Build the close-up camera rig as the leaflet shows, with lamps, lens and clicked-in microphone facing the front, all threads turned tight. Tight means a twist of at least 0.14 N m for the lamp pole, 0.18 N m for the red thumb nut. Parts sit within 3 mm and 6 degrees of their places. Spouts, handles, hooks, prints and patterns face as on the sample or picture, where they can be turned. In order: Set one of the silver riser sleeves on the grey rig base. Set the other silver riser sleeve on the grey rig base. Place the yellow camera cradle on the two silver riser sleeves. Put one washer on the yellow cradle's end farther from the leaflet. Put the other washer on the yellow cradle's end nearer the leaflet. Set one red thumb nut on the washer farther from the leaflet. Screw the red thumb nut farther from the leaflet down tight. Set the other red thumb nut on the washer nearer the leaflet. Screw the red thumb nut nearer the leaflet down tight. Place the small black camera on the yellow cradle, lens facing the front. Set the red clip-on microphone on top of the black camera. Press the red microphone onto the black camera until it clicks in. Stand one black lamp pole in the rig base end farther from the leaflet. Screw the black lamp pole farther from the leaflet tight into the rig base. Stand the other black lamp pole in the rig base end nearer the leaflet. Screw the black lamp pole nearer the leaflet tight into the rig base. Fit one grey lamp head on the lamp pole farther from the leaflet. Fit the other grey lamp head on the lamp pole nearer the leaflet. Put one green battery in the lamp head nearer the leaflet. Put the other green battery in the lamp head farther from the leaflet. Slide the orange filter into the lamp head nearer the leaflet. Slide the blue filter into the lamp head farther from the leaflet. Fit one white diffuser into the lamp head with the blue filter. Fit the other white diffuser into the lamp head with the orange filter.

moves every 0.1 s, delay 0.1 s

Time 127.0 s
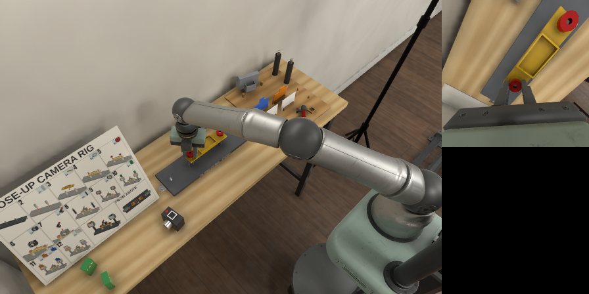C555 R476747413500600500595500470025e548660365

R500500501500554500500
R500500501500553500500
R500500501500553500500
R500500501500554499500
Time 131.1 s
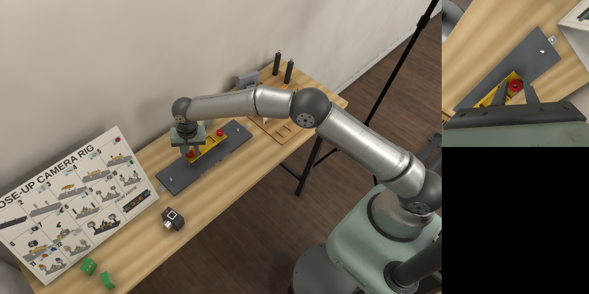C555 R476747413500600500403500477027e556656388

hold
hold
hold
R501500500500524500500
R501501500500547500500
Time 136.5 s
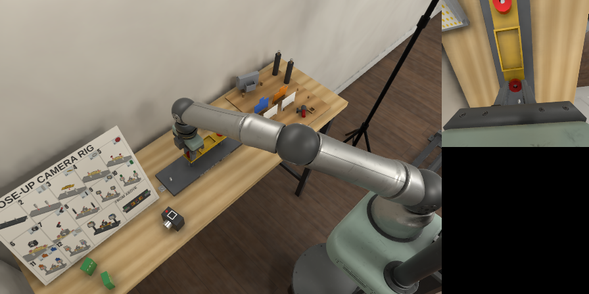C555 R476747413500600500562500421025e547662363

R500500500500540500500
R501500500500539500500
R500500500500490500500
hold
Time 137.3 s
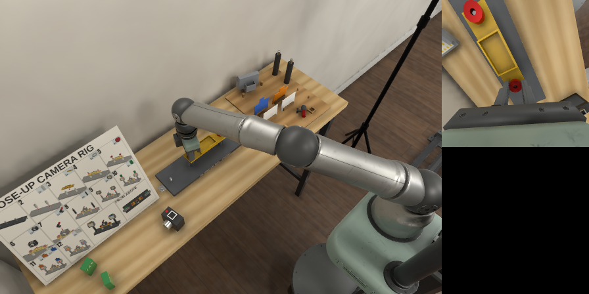C555 R476747413500600500536500407025e546662363

R500500500500513500500
R500500500500511500500
hold
hold
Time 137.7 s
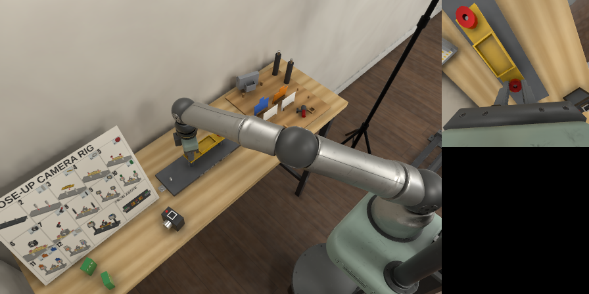C555 R476747413500600500525500403025e546663362

R500500500500501500511
hold
R500497500
R500483499
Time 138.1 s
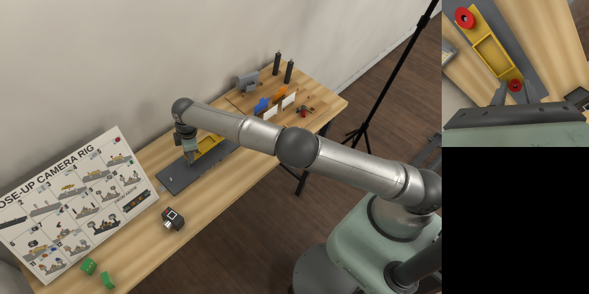C555 R476747413500600500525500403036e546663362

R499469495500499500500
R497463482500494500500
R494466469500490500500
R491477458500486500500
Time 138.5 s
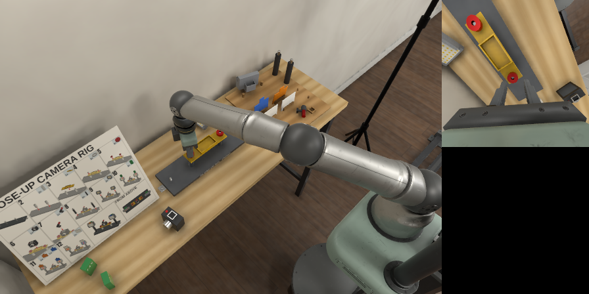C555 R475734407500600500530500405036e549655358

R490490452500483500507e503493474
R490501449500482500500e501498473
R490508449500482500509
R490515451500482500500
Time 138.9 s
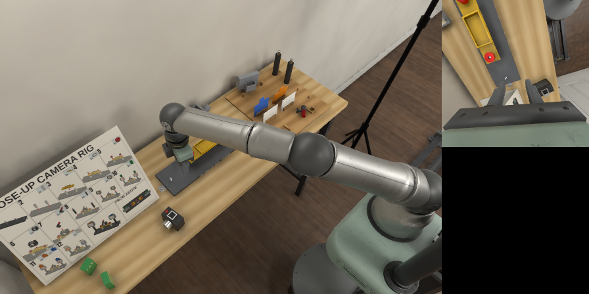C555 R470730386500600500554500416052e550653347

R490521453500482500510
R490524454499483500500
R491524458499484500521
R494522469500488500500
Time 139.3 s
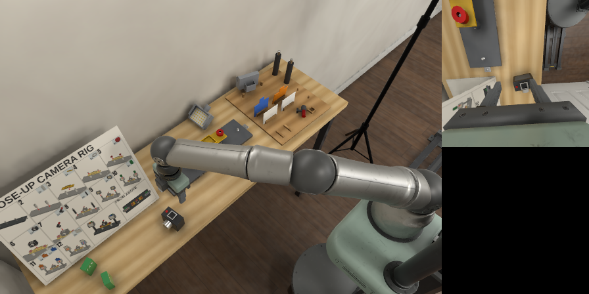C555 R466740365500600500574500433076e549658339

R497518482500493500500
R499510492
R499503498
hold
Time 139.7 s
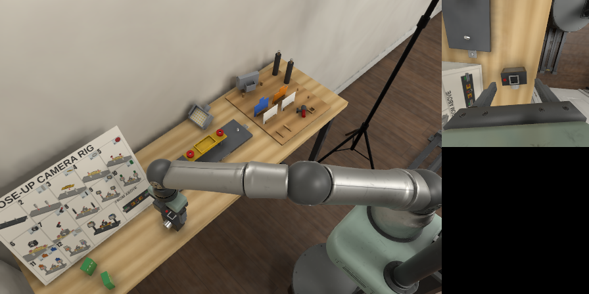C555 R464746358500600500580500440083e548661337

R500500501500500500500
R500501501
R499508502
R498517503501501500500
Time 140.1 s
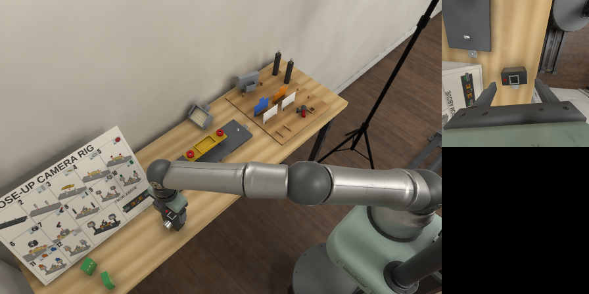C555 R464747358500600500580500440083e548661337

R499523502
R500524500
R500520500
R500514500
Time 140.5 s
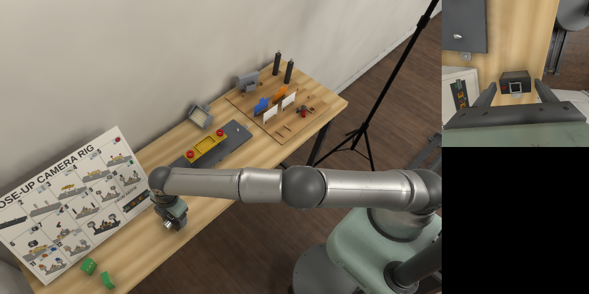C555 R464757359500600501580500440083e546666337

R500507499
R500504500
hold
R500500500
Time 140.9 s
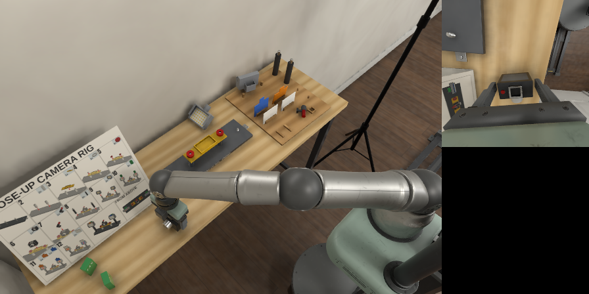C555 R464760359500600501580500440083e545668337

R500499500500500500472
hold
R500500500
hold
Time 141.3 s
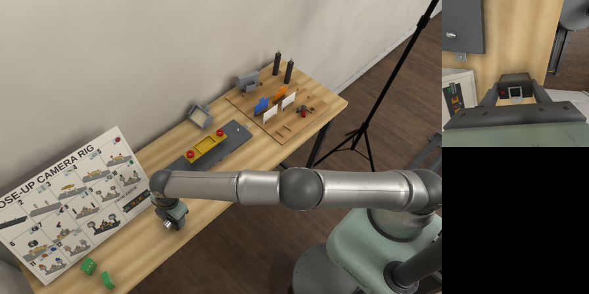C555 R464759359500600501580500440066e545667337

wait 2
R502485505500497500500
R504470512500492500500
R509465525500484501500e509474509
R514469537500477500500
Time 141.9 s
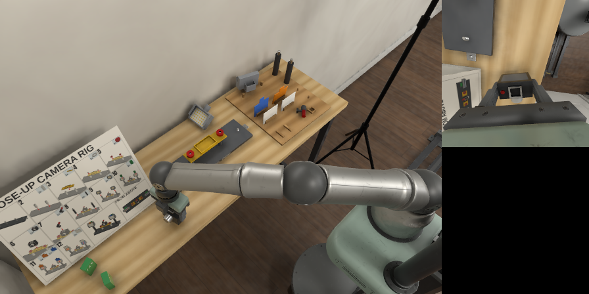C555 R466749365499600501587501451066e548660340

R516472543500473499500
R517474544500472499500
R517476544500472500500
R517479545500471500500
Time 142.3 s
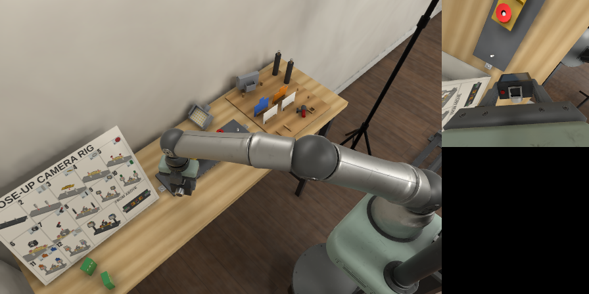C555 R473738384500600501600500491066e552649351

R517483548500471500500
R517487549500471500500
R518491549500471500500
R518496549500472500500
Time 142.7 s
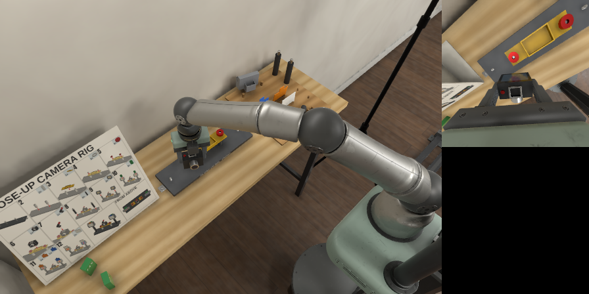C555 R481732406499600500593501536066e557644364

R518499549501473500500
R517503546501474500500
R511511530500483499500
R505517514500492499500e496509508
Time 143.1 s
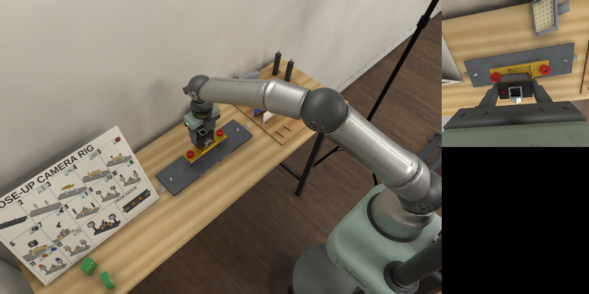C555 R488734424500600500575500566066e559645377

R501512504e496506500
hold
hold
hold
R500500499
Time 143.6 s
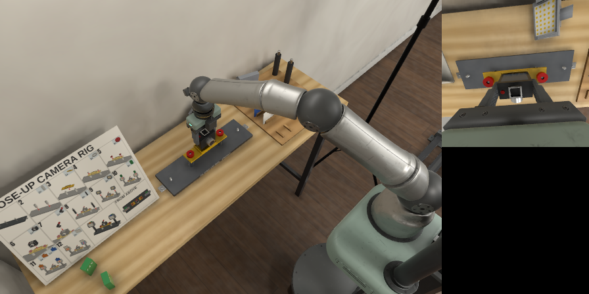C555 R488737425500600501574500568066e558646377

R501502499500499501500
R501504498
R500504499
R499504500
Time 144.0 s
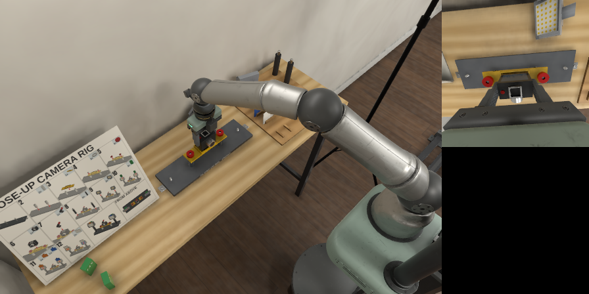C555 R489739425499600501573500568066e558646376

R500505500
R501505500
R500505500
R500504500
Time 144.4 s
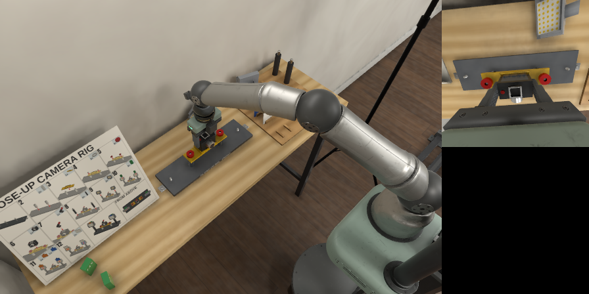C555 R489741425499600501573500568066e557647377

hold
hold
R500501500500500500510
hold
hold
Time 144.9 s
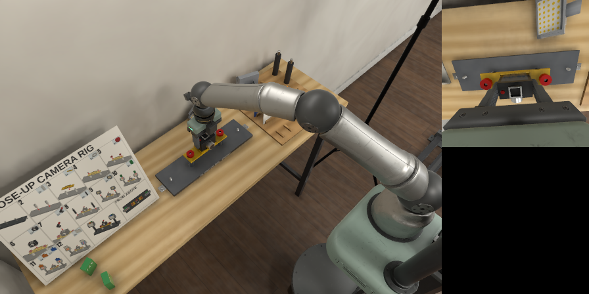C555 R489742425499600501573500568076e557647377

hold
R500497500
R500482500
R501465500
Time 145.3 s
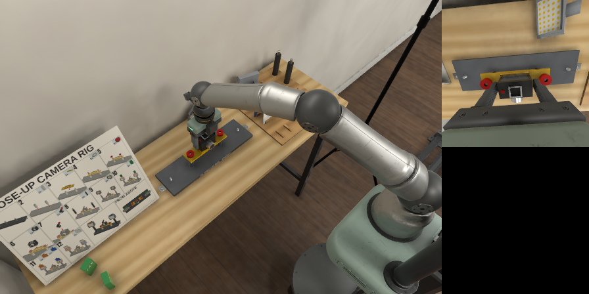C555 R489739425499600501573500568076e558646377

R506455503500499501500
R513454507500498501500
R528468515500495502500
R539487522501492504500
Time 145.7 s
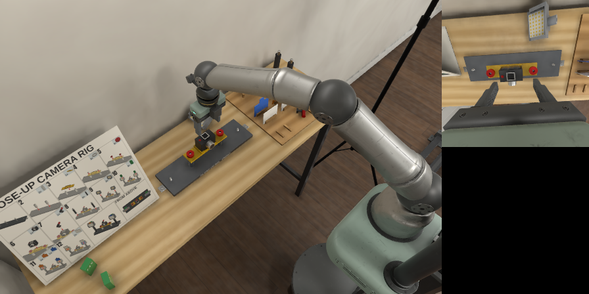C555 R495721428497600501570501571076e567635376

R545503525501491505500
R545512524501491504500
R545516524501491504500e522486510
R545517525502491505500
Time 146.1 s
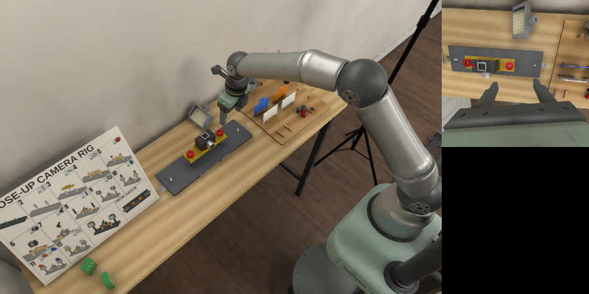C555 R515725439489599502559505580076e579626381

R545516525502492505500
R545516525502492504500
R545517525502491504500
R545516524502491504500
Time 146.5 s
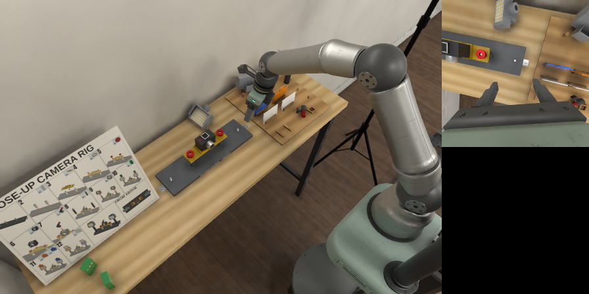C555 R535732450482598503548506588076e589622389

R545516525502492504500
R545516525503492504500
R545516525503491504500
R545516524503491504500
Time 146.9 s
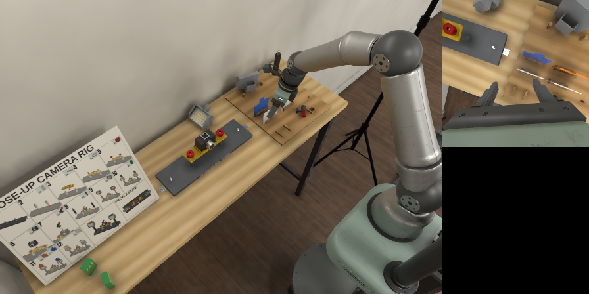C555 R556740461475597504535505593076e601622399

R545516524503491504500
R545516524503491505500
R545516525504492505500e529509525
R543516524504493504500e528511523
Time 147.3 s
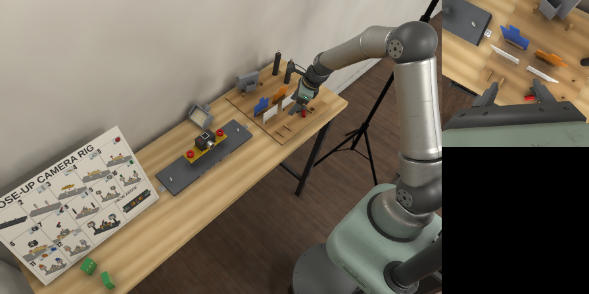C555 R576747472468594505523502597076e614625411

R531515517503494503500
R520513511502496502500
R508508505
R502503501
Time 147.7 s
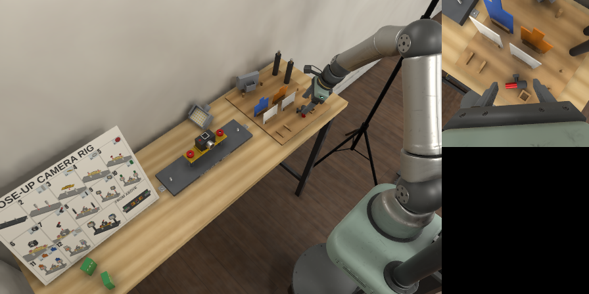C555 R585752478464593506516500599076e622629417

hold
hold
R501511500500499499500
R503522499500498499500
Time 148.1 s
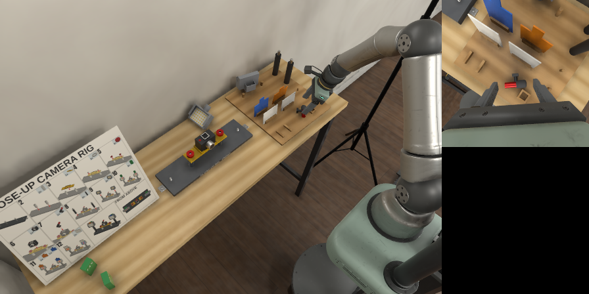C555 R586754477465593506516500599076e622630418

R502523500
R501518499
R500510499
R500504500
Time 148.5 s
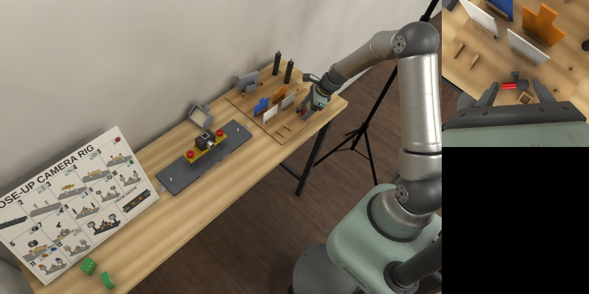C555 R586762477465594505515500599076e623634423

hold
hold
R500500500500500500470
hold
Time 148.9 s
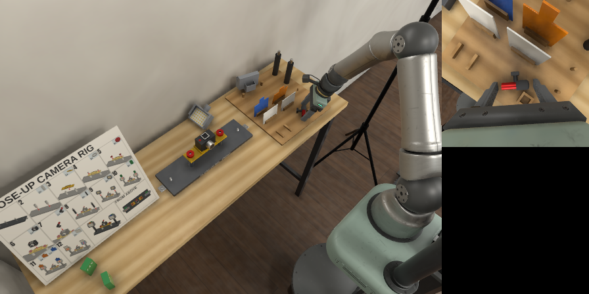C555 R586762477465594505515500599074e623635423

hold
hold
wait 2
R499483499499501500500
R495466498497503500500
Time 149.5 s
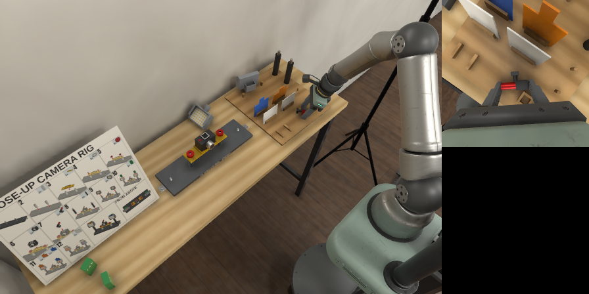C555 R586762477465594505515500599057e622633421

R483459491492509502500
R470464484486516504500
R462474479482520505500
R457483477479523505500
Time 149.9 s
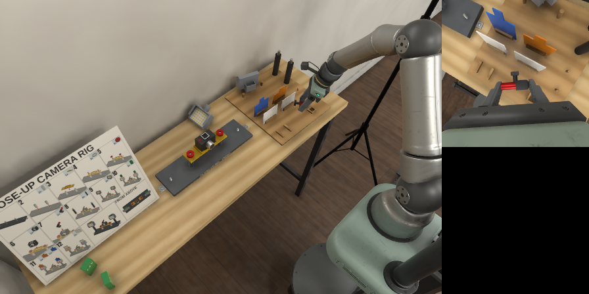C555 R577745472462592498532516593057e616626412

R455488476477524504500
R455489476477524503500
R456489476476523501500
R456489476475523500500
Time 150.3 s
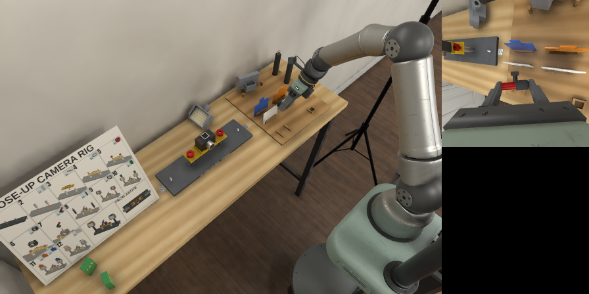C555 R557740462453587482560546565057e608627411

R455488476475522500500e480505497
R456488476475521499500
R456489476475521497500
R456488477474520496500
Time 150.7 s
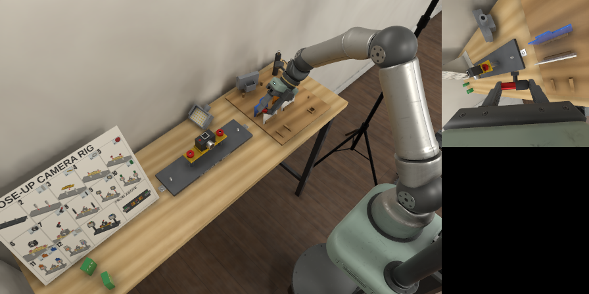C555 R537735451446578467576561520057e600630410

R456487476473519496500
R456488476473519495500
R456488477473518493500
R456488476472517493500
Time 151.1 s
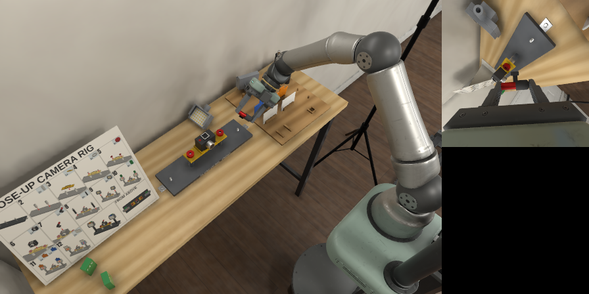C555 R518729440440566454580553472057e592634410

R456487477472516492500
R457487477472515491500
R457489476472513491500
R460492478473512491500
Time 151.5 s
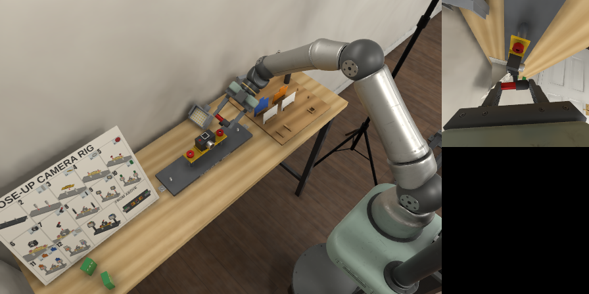C555 R498723430436552443574523437057e584640410

R472503486481508493500
R486513493490504497500
R495511498496502499500
R499504500
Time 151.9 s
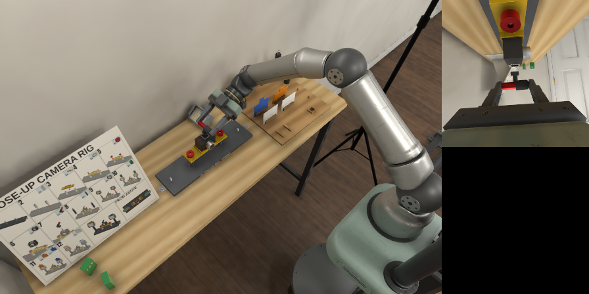C555 R487726424434542438568500427057e580647412

hold
hold
hold
R500502499
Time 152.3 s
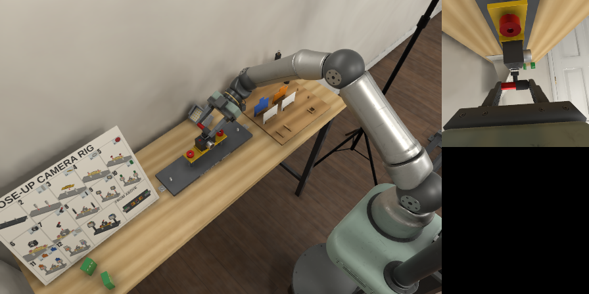C555 R487726424434542438568500427057e579647412

R500504499500500501500
R500505499
R501505500
R500505500
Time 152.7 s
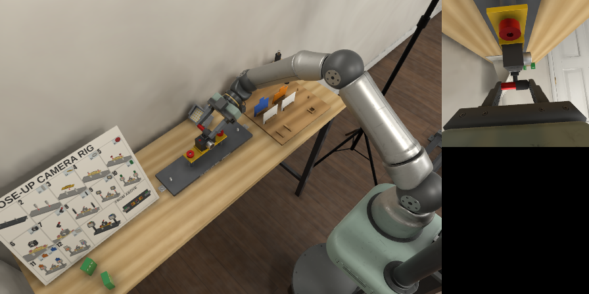C555 R488728424433542438568500427057e579648412

R500505500
R500505500
R500507500
R500509500
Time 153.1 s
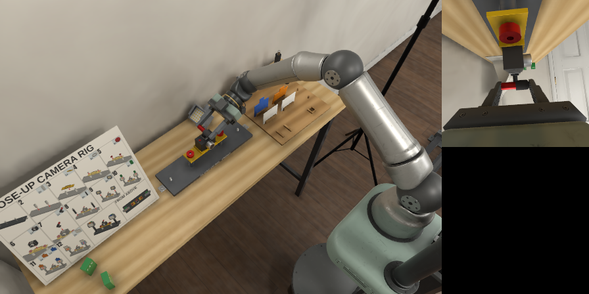C555 R487729424433541438568501427057e579648413

R500511500
R499501500500500500500
R499501500500500499500
hold
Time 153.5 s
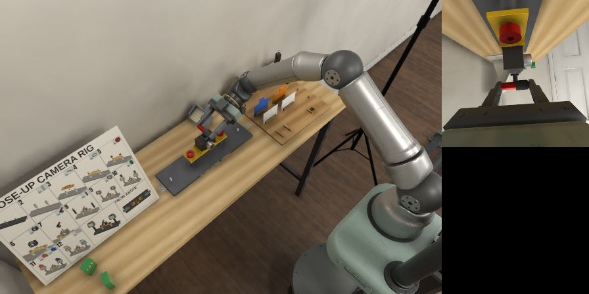C555 R487729424433540438568500427057e579649413

R500501500501500499500
hold
hold
R501501500500500500510
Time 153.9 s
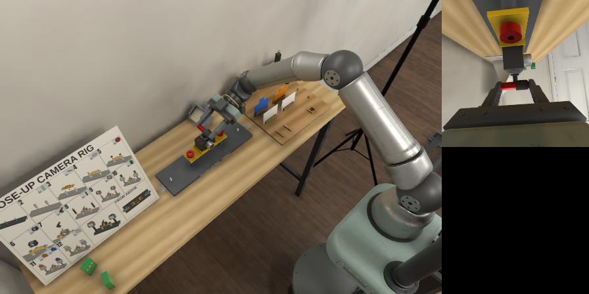C555 R487729424433541438568500427057e579648413

hold
hold
R500489499501500499500
R500473499502500498500
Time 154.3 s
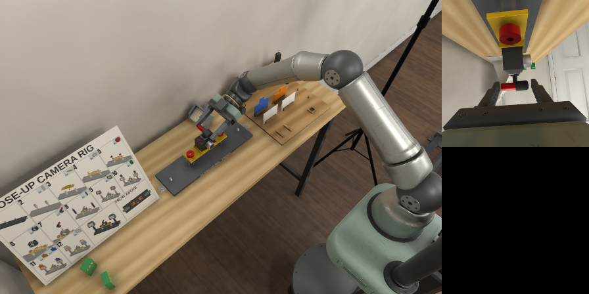C555 R487727424433542438568500427067e580647412

R500468499507500492500
R500475499515500483500
R499487499521500478500
R500499499522500476500
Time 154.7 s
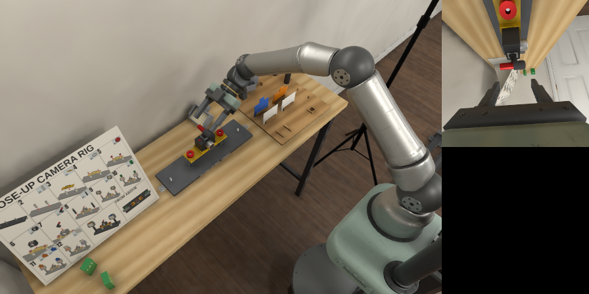C555 R488716423445567449568500427067e579636399

R501509501522500475500
R502512501523500475500
R502513501523499476500
R502513501523499476500
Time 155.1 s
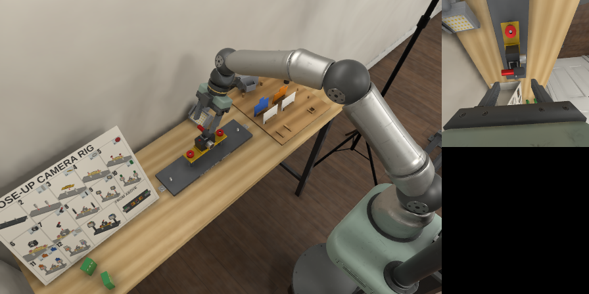C555 R488720424476594477568500427067e569636384

R502511501520500479500
R502508500515500484500
R502506501509500491500
hold
